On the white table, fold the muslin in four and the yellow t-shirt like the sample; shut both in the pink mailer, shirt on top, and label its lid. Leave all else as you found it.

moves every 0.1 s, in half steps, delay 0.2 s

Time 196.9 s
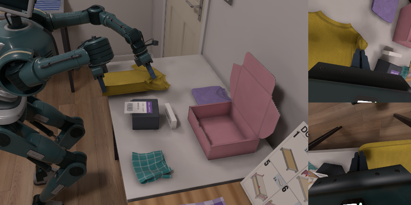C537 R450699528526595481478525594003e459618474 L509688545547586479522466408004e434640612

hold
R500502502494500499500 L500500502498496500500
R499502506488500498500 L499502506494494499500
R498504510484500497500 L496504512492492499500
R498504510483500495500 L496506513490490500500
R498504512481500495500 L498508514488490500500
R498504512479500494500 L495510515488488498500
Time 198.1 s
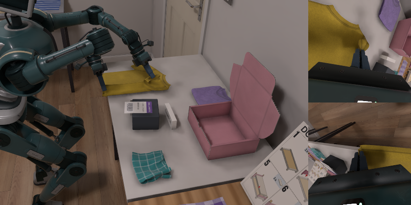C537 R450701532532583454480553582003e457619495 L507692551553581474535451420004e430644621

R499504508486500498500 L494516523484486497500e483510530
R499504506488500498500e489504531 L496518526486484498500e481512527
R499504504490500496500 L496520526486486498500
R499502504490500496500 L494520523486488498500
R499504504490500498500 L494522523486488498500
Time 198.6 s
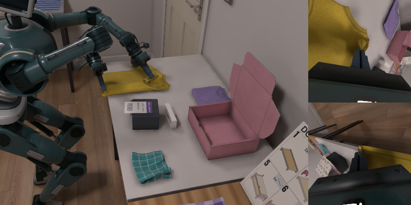C537 R449702534534575444482564574003e454622505 L506696557558576470544440433004e426648629

R500504502490500498500 L494520521488488498500
R500502502490500496500 L495518519490490496500
R500502500492500497500 L495516517492492497500
R500502500494500499500 L498512514492492499500
L499506508
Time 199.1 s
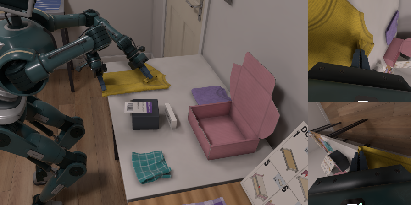C537 R449703535536569437484571568003e452624512 L504702563563571468548432445004e420655636

hold
hold
hold
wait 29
R500500500500500500509 L500500500500500500509
hold
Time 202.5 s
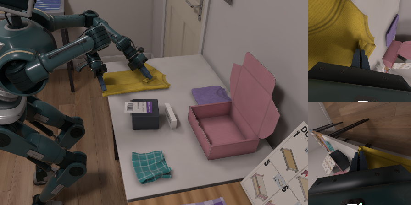C537 R449703535536568436484572567003e452624512 L504703564564570468549431448004e419656637

R500498498500500500510 L502500500500500500510
R500496498500500500505 L502498498500500500504
R500496498500500500507 L500498498500500500497
L500496500
R500498500500500500508 L500496500500500500504
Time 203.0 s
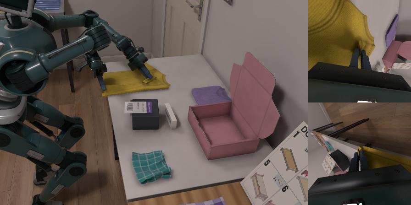C537 R449702535536568436484572567006e452624512 L505703564564570468549431448007e419656637

R500498500
R500498500
R498498502 L497498504
R497500506500500500505 L495498507500500500505
R494500511 L490498511
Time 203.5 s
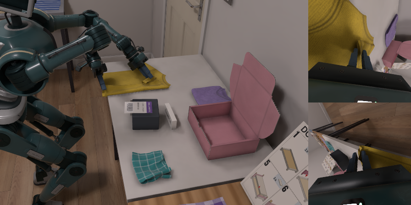C537 R449702535536568436483572567014e452623512 L504702564564570468549431447014e419655637

R493500515 L488500512
R493500515 L486500514
R493500515 L485500518e485490518
R491500515 L481500519
R491498517500500500503 L480498523500500500503
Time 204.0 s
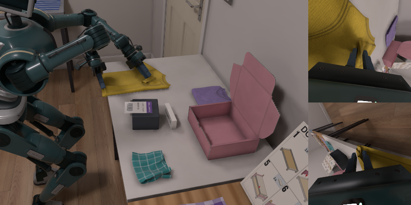C537 R447702538536568436483572567019e451624514 L501702567564570468549431448019e417655640

R493496517 L478498521
R495496517 L481498519500500500503
R495494515508500501500 L483496517
R496490513516500503505 L487492516500500500503
R498484512520500503500 L489486514
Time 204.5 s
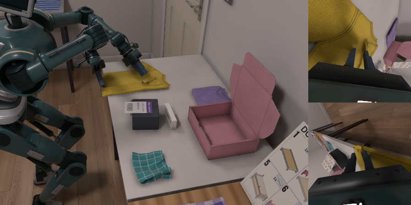C537 R446701542536568436483572568022e449625517 L496701573564570468549431448024e412654645

R498480510519500505500 L488484512
R500476510517500505500 L490482511
R500476510516500503503 L493482507500500500503
R499478508514500502500 L495484505
R499482506512500504500 L495486505
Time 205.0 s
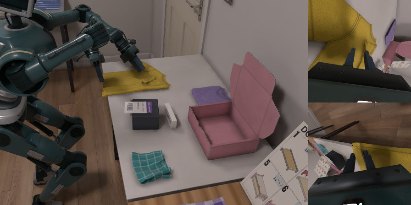C537 R445696545533579449481559579030e451621511 L493697576564570468549431448030e408652648

R502490502 L497492504
R500498500502500500500
R500500500
hold
L500500502
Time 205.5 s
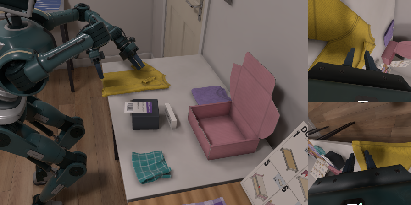C537 R445693546532583455480553583030e452618507 L492695577564570467549430448030e407651649

R507498497506502501500 L496496510500504500500
R512494492514502502500 L493490519500506500503
R518492489518504503500 L490488523500508500500
R520494489518504503503 L488488524500510502500
R522494491520506503500 L485486528500510502500e475484516
R524492492522506504500 L483486528498510502504e471486517
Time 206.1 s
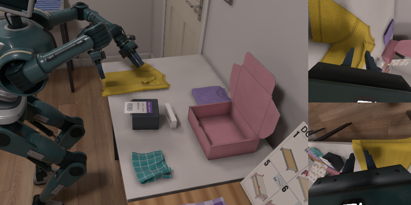C537 R448692545530588462482544588030e455617498 L491693581562570465547431445033e402650653

R528494492522506504500 L480488525498512502500
R534496493522506502500 L478492525500512502500
R535498496520510501500 L474496524500514502500
R539498496518516501503 L470496523500514500505
R547498500514520502500 L461498524502514500500
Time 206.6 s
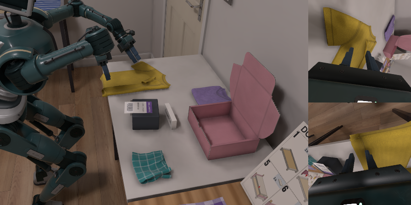C537 R455690543527594477485527595033e458616486 L486690587557571458543431442037e396647656

R555498501512524502500 L456498521502514502500
R559500502512526500500 L448498518502516502500
R564500505512526500500 L445498515504516501504
R565498509512526500500 L444500507504516501500
R565500511512528500500 L443502499502516502500
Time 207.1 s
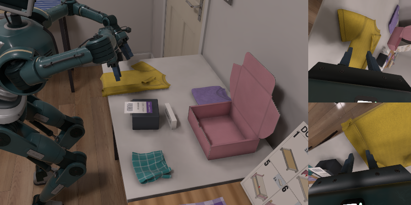C537 R468690542522596486504514599036e460619478 L475689593551572452535432436042e385648661

R565500511512528500500 L442504492500516502500
R564502515508526499500 L443506488500514502504
R566506519506526499500 L442510484500512500500
R569510522504524499500 L440514484500512500500
R569514524502524498500 L440516484500512500500
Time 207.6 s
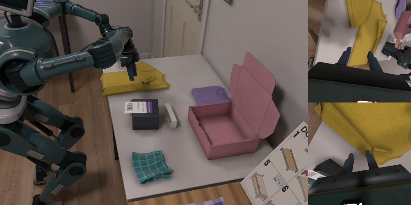C537 R485689545518598491529504596036e461623478 L460690593543573446527433431050e374648664

R569518526502526498500 L444516484500512500504
R564520527502526498500 L452516486500512502500
R558522526504526499500 L460516485498510502500
R545522524504528499500 L467516478496506499500
R531522519502526500500 L474514473494502499500
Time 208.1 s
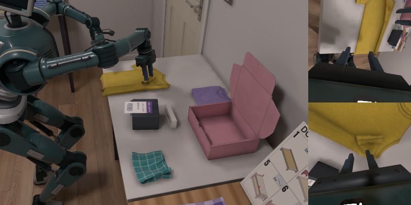C537 R505694552515598489553501585036e461633494 L444694588536573442518433428054e363648665

R514524514502518500500 L481514470492500499500
R500526512502508498500 L485516469492500499503
R492524509500502498500 L490514474492500499500
R488522508 L491514482492500499500
R488516510 L493516493490500496500
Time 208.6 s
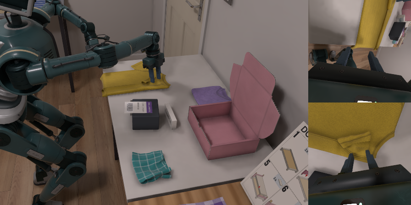C537 R511700556513599489566500575036e459638502 L438698582536569437516429431056e362650665

R488508512 L496516499488500496500
R486502514 L500514502486500498500
R483500515 L500514502486500498500
R481500515 L498514502488500496500
R481500517 L497512504490500496500
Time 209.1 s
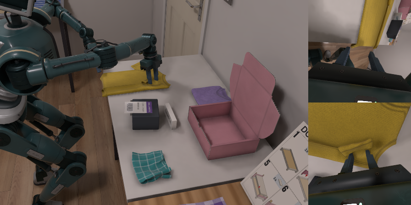C537 R507704559513598488566500575036e459639503 L437702580538562431515422439057e360651665

R481500515 L500510502492500499500
R481500515 L502510500494500499500
R481500515 L502510498494500499500
R481500517 L500508498494500499500
R483500517 L500506500
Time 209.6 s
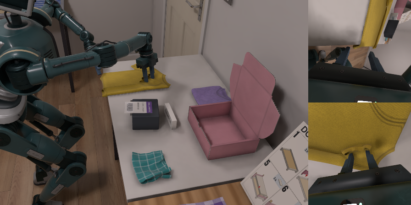C537 R502704563513598488566500575036e458639505 L437705580539555426513417445057e359652664

R483502515 L500506500496500499500
R484502513 L502506498
R483500515 L502504498496500497500
R484500513 L500502498
R486500514
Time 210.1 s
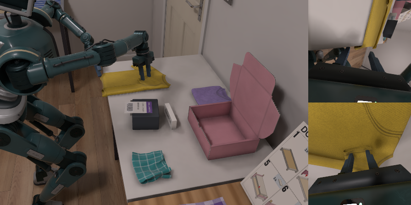C537 R498704567513598488566500575036e457639507 L437707580539552424512415449057e359654664

R488498512500496500500
R488498510500490498500
R488494510498486498500
R490492509498486498500e495486503
R490490509498486498500 Le506494501
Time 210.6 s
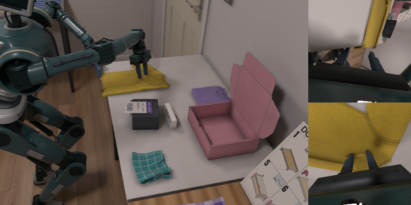C537 R494703571514598489563500577036e457638509 L437708580540550423511414450057e359654664

R490488509498488500500
R491486507500488500500
R493490507500488500500
R495490505498490498500
R493490505498492498500
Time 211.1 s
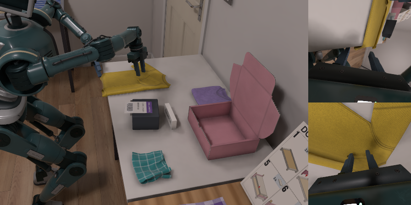C537 R491700573517598490553500585036e456635509 L437708580540550423512414450057e360653665

R495494503500494500500
hold
hold
hold
R499498504500494500500 L503502496
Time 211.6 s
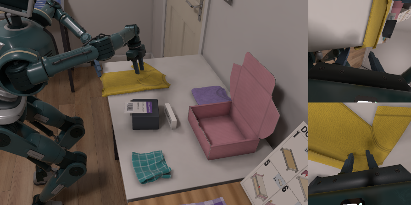C537 R490699574518598490548500588036e456634510 L437707580540550423511414450057e360653665

R498496510500488498500 L504506490498500502500
R500494514500484498500 L506508487
R499494516498482498500 L507506485498500500500
R499494518498480498500 L507502483
R497494520500478498500 L505502481
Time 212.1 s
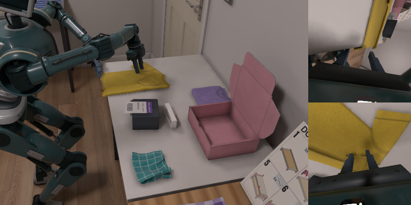C537 R490698576520598492541499591036e455633510 L438708578539550423512414451057e362654664

R498494522500476498500 L505500481
R498496522500474498500 L505500481
R498496524498472498500 L505500485
R498496524498470498500 L504500487500500500494
R498498526500468498500 L501498494
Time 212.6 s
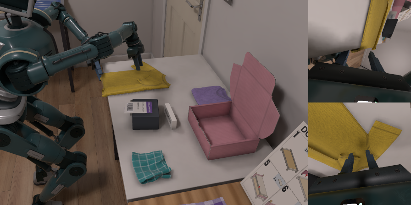C537 R490697581523597496521499598036e454633513 L439709573539549422512414451057e367655664

R498498526500468498500 L498496502500500500488
R500498524498468498500 L497494504
R500500524498468498500 L497496504500500500493
R500502526500466498500 L497496504
R500502526502466498500 L495496503500500500493
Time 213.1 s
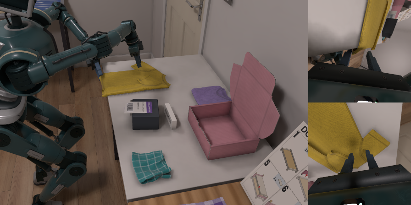C537 R489696588525597502492500600036e452634516 L439708572539549422512414451044e368655664

R500504524502468498500 L495496503
R498506524500468498500 L497498504500500500493
R498508522500468498500 L497498504
R500508522502470498500 L495498503500500500492
R501510520502472498500 L495498503
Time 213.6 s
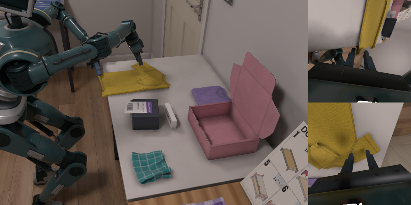C537 R489697594525596510462500593036e451637518 L438707573539549422512414451022e366655664

R501510520500472498500 L495498503500500500494
R501510518500474498500 L495498503
R501510516502478498500 L493498503500500500495
R500510514502480498500 L493498503
R500510512500480498500 L495498503
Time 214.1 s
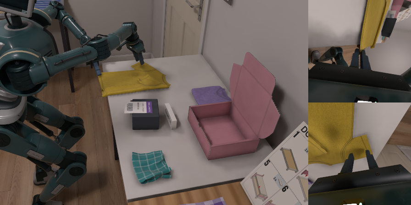C537 R490699600523596518439500579036e450640520 L437707574540549423512414451006e364654664

R500508512500484498500
R500508510500486500500 L498500500
hold
hold
hold
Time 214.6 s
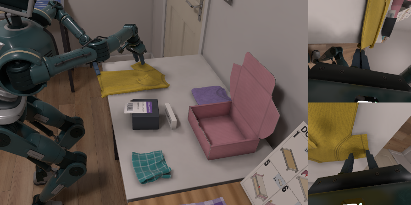C537 R490702603521595523426500567036e449643522 L436706574540549423512414451003e363654664

hold
R502502502
R500506502500502500500
R497508504
R497510504500502500500
R497510504502502500500
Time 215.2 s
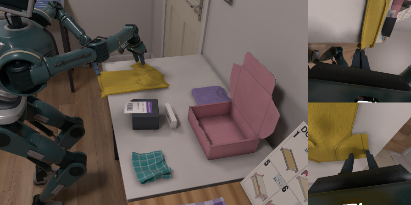C537 R490703604521595522427500568036e448644523 L436706574540549423512414451003e363654664

R500508502502504498500
hold
R500500500500500500500
hold
hold
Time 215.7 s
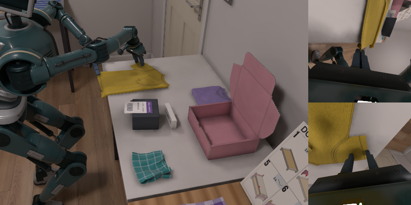C537 R489704604522595523428500570036e448644523 L436706574540549423512414451003e363654664

hold
R500504500
R500508502
R502510502
R502508502
R502508500
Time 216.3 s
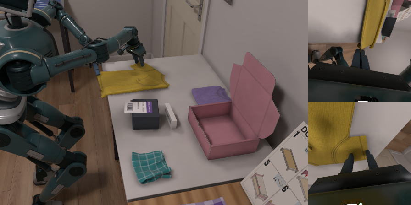C537 R489705604522595523428500569036e448645523 L436706574540549423512414451003e363654664

hold
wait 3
R502508500498500500495
R504508499
R505508497498500500494
R505508495
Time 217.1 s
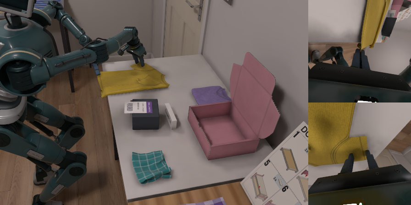C537 R490705605521595523428499569033e448645524 L436706574540549423512414451003e363654664

R505508495500500500495
R507508495
R505508495498500500495
R505508495
R505508495498500500495
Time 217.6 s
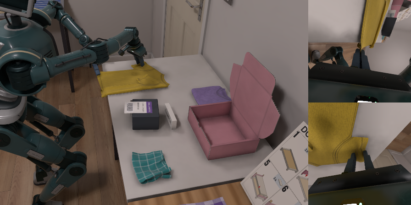C537 R490705604521595524428499569023e448646523 L436706574540549423512414451003e363654664

R507510493
R505508493500502500496
R505508493
R505510495498500500497
R507510495
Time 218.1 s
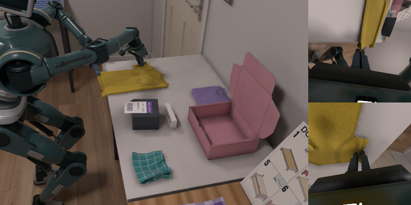C537 R491705603522595523428499570010e449645522 L436706574540549423512414451003e363654664

R505508495
R505508495
R505510495
hold
hold
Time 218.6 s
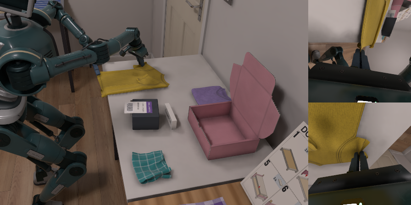C537 R492705602522595523428500569005e449645522 L436706574540549423512414451003e363654664

R503508496
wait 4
R503506496 L502500500504500503500
R503504494 L502500500508500503500
R503500494 L500498500512500504500
R503496494500502498500 L500498500514500502500
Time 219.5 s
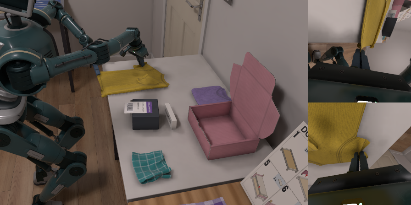C537 R492705602522595523428500569005e449645522 L436706574539552424513415449003e364653664

R503494494500502498495 L500498500514500502500
R503490492500502498500 L500498500515500505500
R501490492502504500500 L500498500517500505500
R501488492504506501500 L500496498519500505500
R504488490506510501500 L500496498521500506500
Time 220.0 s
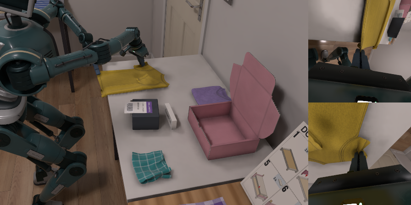C537 R493704600523595523429500570003e451644520 L436706574537562431515422439003e366652664

R504486488506510503500 L500496498525500506500
R504488487506512503500 L500496498525500506500
R502488486508512503500 L502494498527500507500
R503486484508512503500 L501496496527500507500
R505484483508512503500 L501496496529500507500
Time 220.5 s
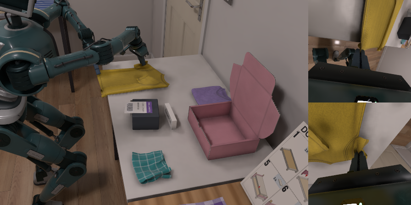C537 R494700597524594526436495577003e454641514 L436704574534577446518438424003e374650664

R505486483508514503500 L501494496529500507500
R505486483510514504500 L501494494531500509500
R505486483510516504500 L501494494531500509500e576468468
R505484483510516502500 L501492492533500508500
R503484482510518502500 L501490492533500508500
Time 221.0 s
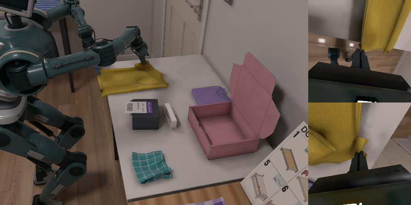C537 R495696592525592530447486584003e458638505 L437703572528592471522465409003e394644657

R505482481512520504500 L502488490533502508500
R505482481512520504500 L502488488533502510500
R505482481512520502500 L502488486535500510500
R505484481512518502500 L503490484535500508500
R506486479513520504500 L503492484535500508500
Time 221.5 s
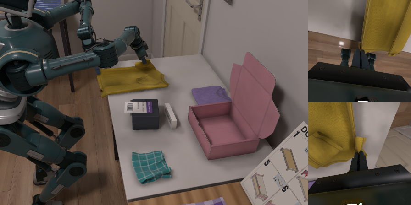C537 R496691588528590535462477590003e460635498 L437700570521598498523493403003e411637646

R506490479513520504500 L502494486535500510500
R506494479512520502500 L502496486533502510500
R506500479512518504500 L502498486529502507500
R506502479515516505500 L502502486525500506500
R504508476515516507500 L502504486523500506500
